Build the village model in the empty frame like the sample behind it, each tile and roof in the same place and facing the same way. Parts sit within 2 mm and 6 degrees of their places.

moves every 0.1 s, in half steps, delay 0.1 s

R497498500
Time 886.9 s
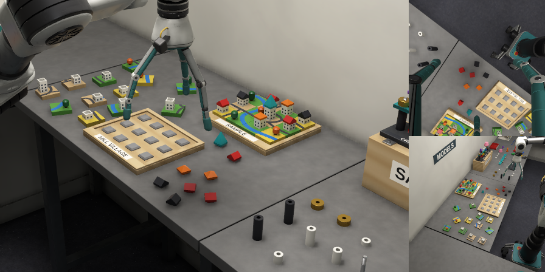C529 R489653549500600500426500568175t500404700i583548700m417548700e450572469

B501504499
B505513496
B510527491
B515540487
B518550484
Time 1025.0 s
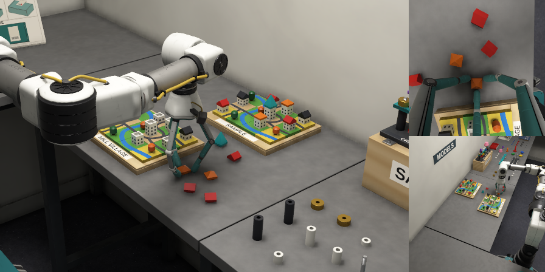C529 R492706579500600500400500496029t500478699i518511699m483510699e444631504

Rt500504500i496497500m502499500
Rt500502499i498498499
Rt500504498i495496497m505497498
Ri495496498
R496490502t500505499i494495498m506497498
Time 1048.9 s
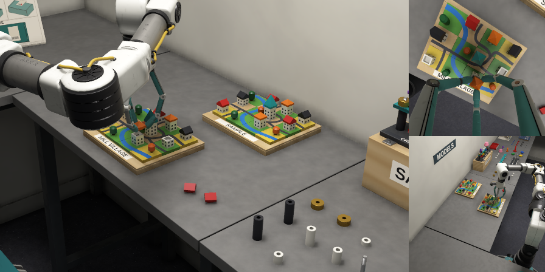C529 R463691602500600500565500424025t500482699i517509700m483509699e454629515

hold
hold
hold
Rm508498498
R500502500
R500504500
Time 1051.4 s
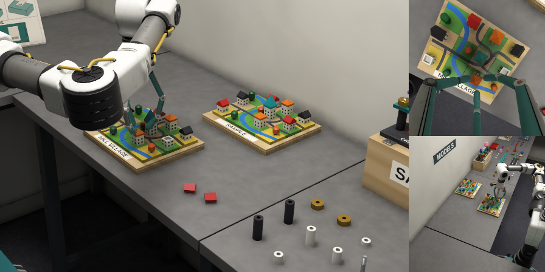C529 R464688600500600500566500424037t500476699i522512700m478513700e453629513

R559464424500488500500
R571486407500486500500
R576502403498484499500
R576514403498482499500
R573524404498482499500
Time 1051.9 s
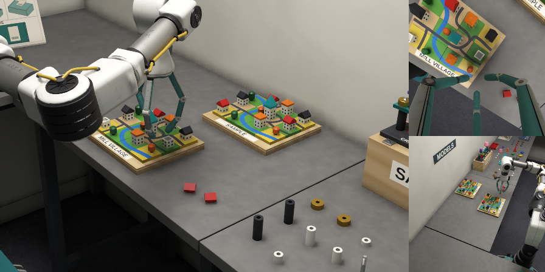C529 R479685581500600500573500432038t500475699i523513700m478512699e443630503

R572534406500482500500e460508462
R569542411500484500500e466510468
R561548420499488497500e472510476
R550550435499492497500
R533546457
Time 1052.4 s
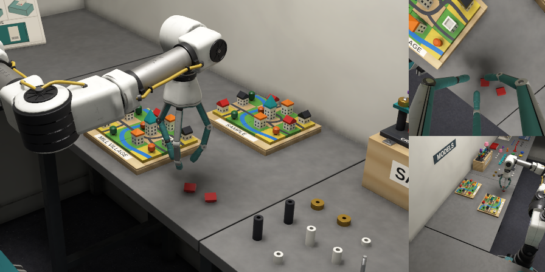C529 R494695563499600500580501440038t500475699i523513700m478512699e436631496

R518538474
R506524490
hold
hold
hold
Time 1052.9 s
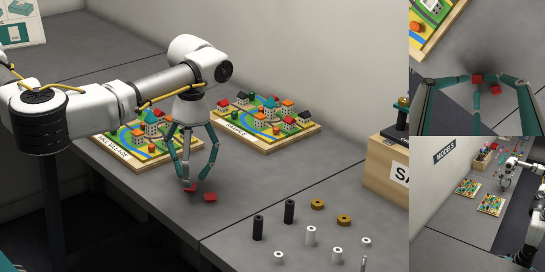C529 R497700559500600500580500440038t500475699i523513700m478512699e435632496

R497496501
hold
R497506501
R497524501
R497534501
R497530501
R496520500
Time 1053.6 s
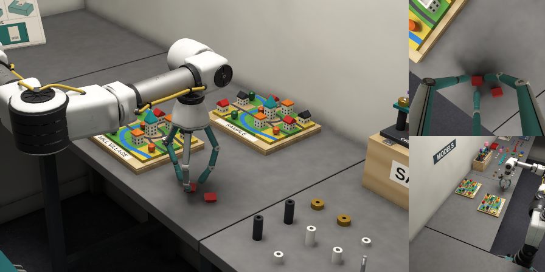C529 R497704559500600500580500440038t500475699i523513700m478512699e435632496

hold
hold
hold
hold
Rt500505500i495497499m504498500
hold
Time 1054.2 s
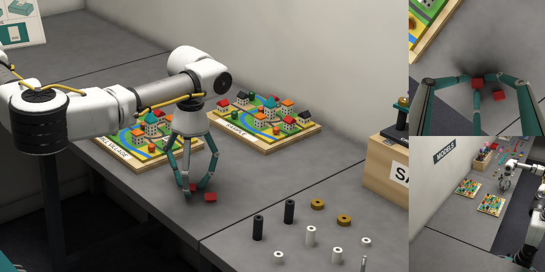C529 R496707559500600500580500440036t500476699i522512700m479512699e434632495

Rt500505500i495497500m504498500
Rt500505500i496498500m504498500
Rt500501500i499500500m501500500
Rt500504498i494496497m505497498
R498490503
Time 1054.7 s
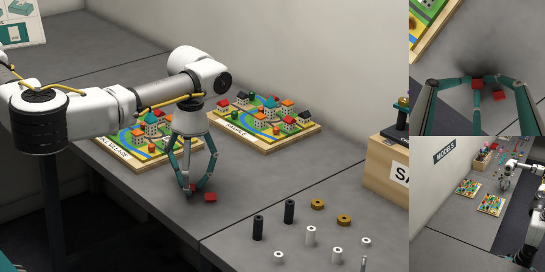C529 R496707559500600500580500440027t500480699i517511699m484510699e434632495

R496480507t500505499i493495498m506497499
R492464518500504500500i495496499m504498499
R484452535500514500500i495495499
R476444556500528500500t500504499
R467442576500542500500
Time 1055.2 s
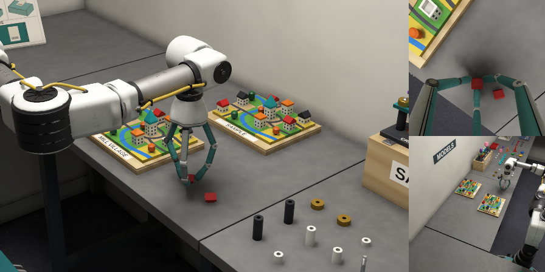C529 R495701563500600500577500437025t500481699i517510699m484509699e435631496

R460446590500556500500
R458452598500568500500
R458460603500572500500
R456470606499570502500
R458482603500558500500
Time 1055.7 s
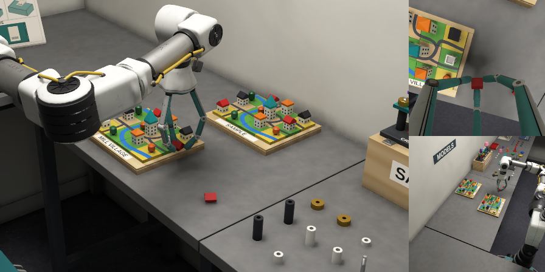C529 R487690585500600500538500408025t500481699i517510699m485509699e447630507

R461498593500546500500t500505499i494494498m504498499
R470512570500530500500t500504499i495495498m503499499
R478520545502516501500e519496523
R487520522
R492512509
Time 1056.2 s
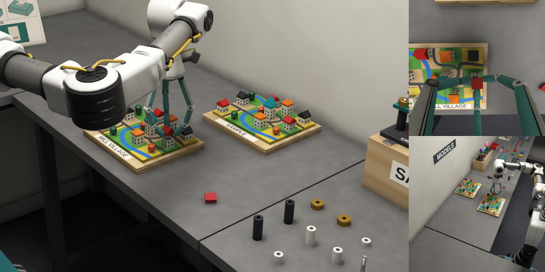C529 R481693600500600500517500401026t500481699i518510699m485509699e455629516

hold
hold
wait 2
R498498499500502500500
R500502500498504499500
R499506502498506499500
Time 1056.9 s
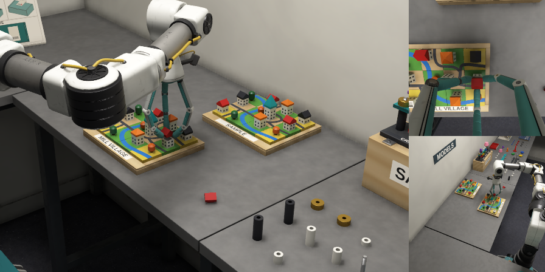C529 R481694600499600500517500401026t500481699i518510699m485509699e455629516

R499508502
R497508501
R497508501
R496506500
R497506501
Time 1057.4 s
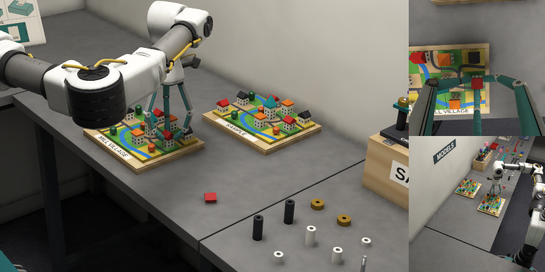C529 R481696600500600499514499401026t500481699i517510699m485509699e455630516

R497504501
R497502501
hold
hold
Rt500502499i497497499m501499500
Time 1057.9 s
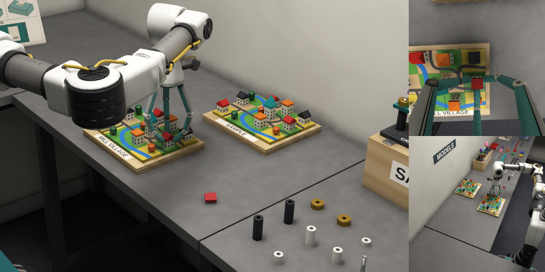C529 R481697600500600499514499401027t500480699i518511700m484509699e455630516

R497496501t500499500i500500501m500499500
Ri501500500m499500500
R497492501t500498500i501501500m498501500
R497482501t500498500i502501499m498502500
R499468497t500497500i503501500m497502500
R508454479t500497500i503501500m497502500
R521448457t500497500m497501500
R537454426i501501500
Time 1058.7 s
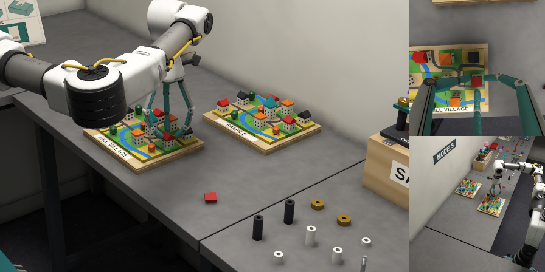C529 R482691598500600500514500401035t500476699i521512699m480512699e453629514

R549464406500502500500m498501500
R557478392
R557490388
R557500388
R557510388499502497500
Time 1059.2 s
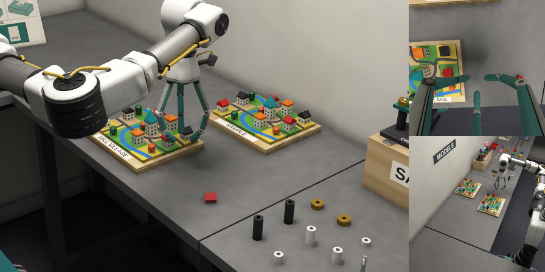C529 R494686577499600500513500401038t500475699i522513700m478513699e444630504

R558522390
R556532394e469508470
R547544409e477510477
R536552428e484510484
R522550455
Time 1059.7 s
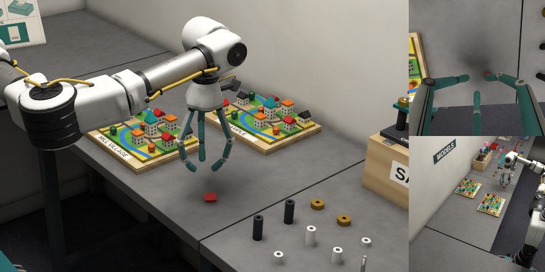C529 R506693555500600500513500401038t500475699i522513700m478513699e437631498

R511542474
R503526490
R499510497500502500500
R497500501
hold
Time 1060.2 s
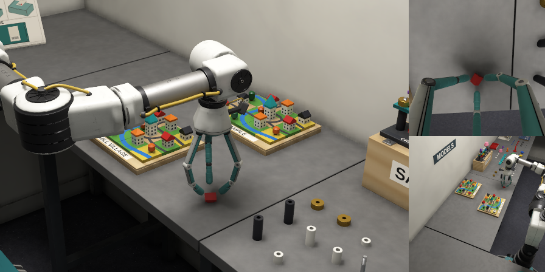C529 R508700550500600500512500401038t500475699i522513700m478513699e436632497

hold
hold
R496516502
R495532501
R496536500
R497526501
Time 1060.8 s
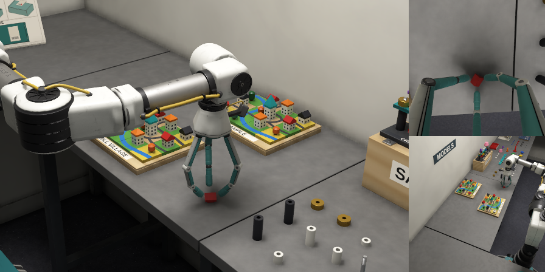C529 R508704550500600500512500401038t500475699i522513700m478513699e436632497

R497512501
hold
hold
hold
Rt500502500i498499500m502499500
Rt500505500i496498500m504498500
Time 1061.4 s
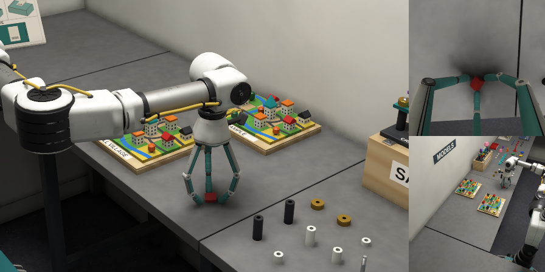C529 R508707550500600500512500401038t500475699i522513700m478513699e436632497

Ri496498500
Rt500505500i496498500m504498500
Rt500505500i496497500m504498500
Ri496498500m504498500
Rt500502499i495497498m504497499
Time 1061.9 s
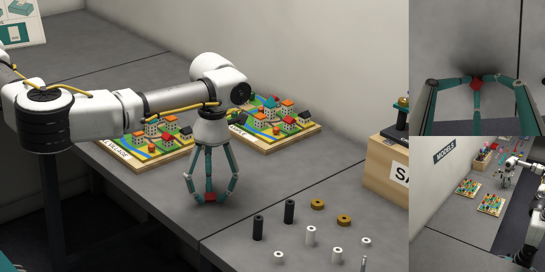C529 R508706550500600500512500401027t500482700i518510700m482511700e436632497

Rt500503499i493497498m506496498
R497496501m506497498
R493484503t500503499i495498498
R487468511500498500500
R472452528500496500500
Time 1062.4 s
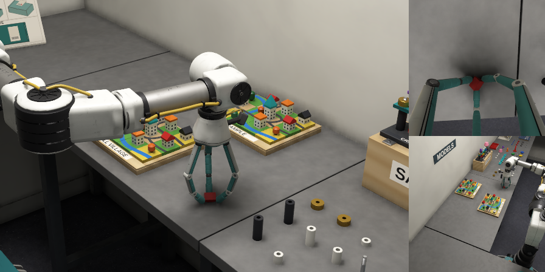C529 R508705551500600500512500401025t500482699i517509699m482510700e436632497

R454444547500494500500
R432442567500488500500
R419444582500484500500
R408450592500478500500
R405458597500476500500
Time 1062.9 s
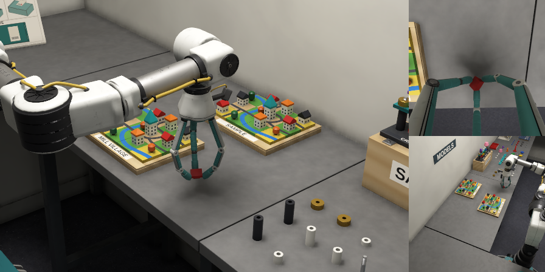C529 R496694563500600500519500402025t500482699i517509699m483510699e437631497

R401464600499474502500
R401468600501472503500
R401474600501472503500
R401478600502472501500
R400482601500472500500
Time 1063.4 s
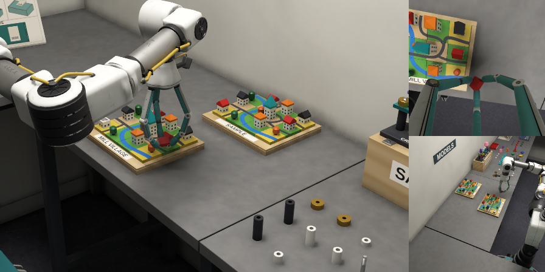C529 R476688584500600500538500408025t500482699i517509699m483510699e445630504

R400484601500472500500e557490561
R400490601499472502500e560486571
R400494601501474503500e560482582
R399502600501476503500e561488590
R402510598502478501500e557490599
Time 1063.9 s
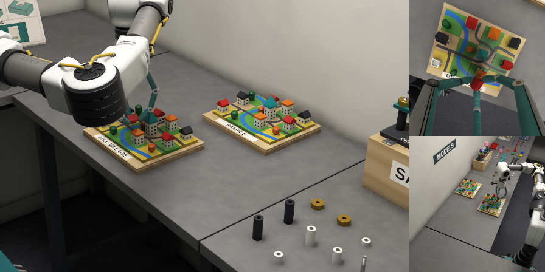C529 R455686606500600499556499417025t500482699i517509699m483510699e459627522

R410520589502482501500e550494597
R424530573502488501500e538498585
R446536552502494501500m507498498
R468536530
R485524514
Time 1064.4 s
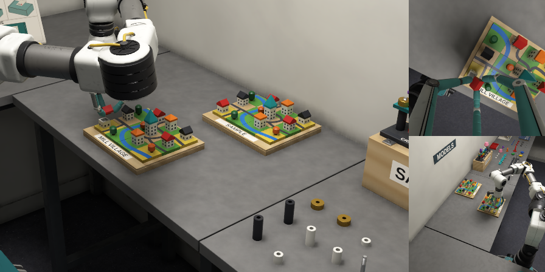C529 R439692623500600499565499424025t500483699i517509699m483510699e468626540

hold
hold
hold
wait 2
R498502499
R498506499500502500500
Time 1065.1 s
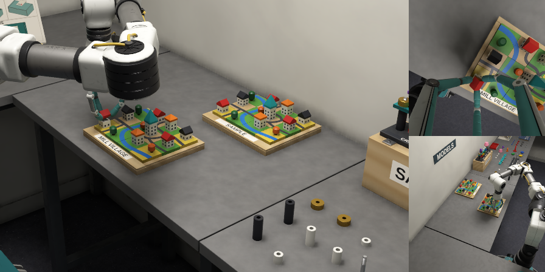C529 R439694624500600500565500424025t500483699i517509699m483510699e468627541

R497508498
R497508501
R497508501
R497508501
R497508501
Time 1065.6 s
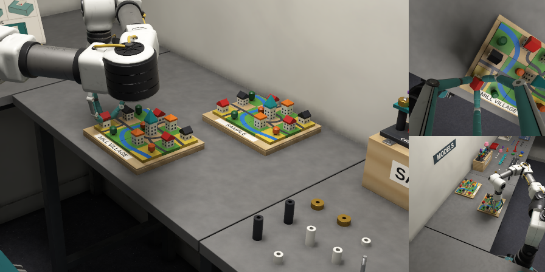C529 R439696624500600500564500423025t500483699i517509699m483510699e468628541

R496506500
hold
hold
R497500501
hold
Ri493499499m505497498
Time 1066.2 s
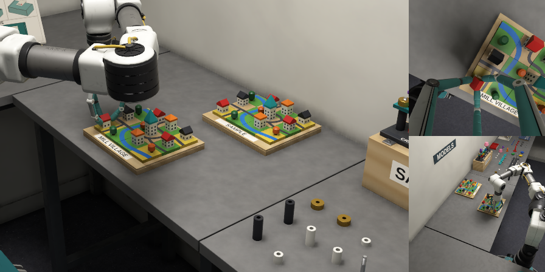C529 R438697624500600500564500423025t500483699i517510699m483510699e468628540

R497498501t500501500i497499500m503498499
Rt500500501i501500500m501500500
R497496501t500499500i501500500m499501500
R497496501t500498500i501501500m499501500
R498488499t500497499i502501500m498501500
R500474496t500497500i502502500m498502500
R511456486t500496500i503502500m497502500
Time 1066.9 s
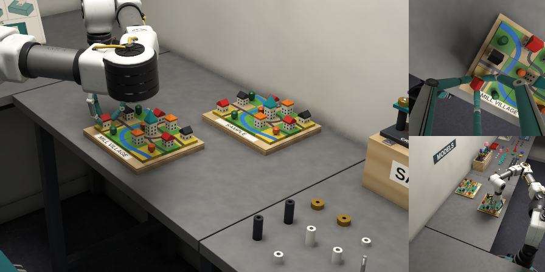C529 R439696623500600500564500423031t500480699i520510700m481511699e468628540

R525440470t500496500i501502500
R543430451t500497500i501501500m498500500
R560428431
R573430416
R581436406
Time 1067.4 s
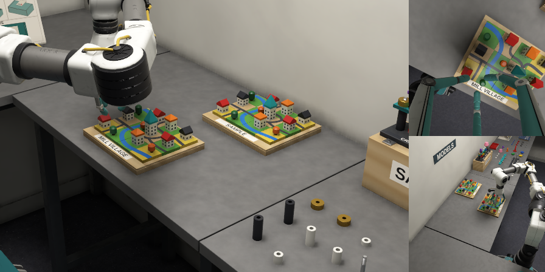C529 R447684614500600500564501423037t500475699i522512700m478513699e461626526

R583442403
R585446404
R585450404
R586452402
R581454406
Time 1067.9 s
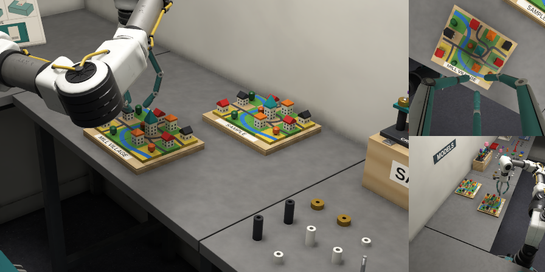C529 R466672593499600501564501423037t500475699i522512700m478513699e449627509

R573456416
R559460432
R541466450
R525474470
hold
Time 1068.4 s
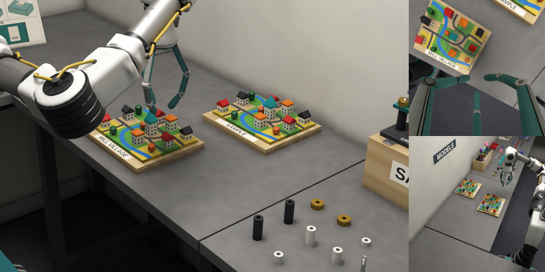C529 R480664577499600500564501423037t500475699i522512700m478513699e445628505

R502492497
hold
hold
hold
hold
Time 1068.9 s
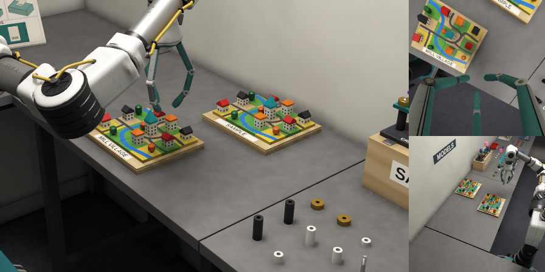C529 R481663576499600500564500423037t500475699i522512700m478513699e445628505

hold
hold
hold
hold
hold
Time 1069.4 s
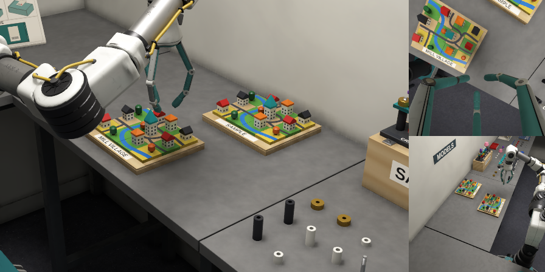C529 R481663576500600500564500423037t500475699i522512700m478513699e445628505

done
